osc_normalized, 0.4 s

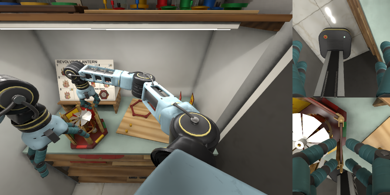R 596 -306 1033, 6 -6 -100, -48 -88 2, 12, tips 19 -14 131, 19 14 131, -19 14 131, -19 -14 131. L 403 -80 1114, 0 0 -100, 0 -100 0, 112, tips 19 66 131, 19 -66 131, -19 -66 131, -19 66 131. Base. Head -60 39. Camera 98 -76 1456, 39 -67 -63, -86 -50 0

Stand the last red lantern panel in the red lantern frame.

[0.000, 0.000, 0.000, 0.000, 0.000, 0.000, 0.78, 0.000, 0.000, 0.000, 0.000, 0.000, 0.000, 0.000, 0.000, 0.000, 0.000, 0.000, 0.000, 0.000, 0.000, 0.000, 0.000, 0.000, 0.000, -1.00, 0.000, 0.000, 0.000, 0.000, 0.000, 0.000, 0.000, 0.000, 0.000, 0.000, 0.000, 0.000, 0.000, 0.000, 0.000, 0.000, 0.000]
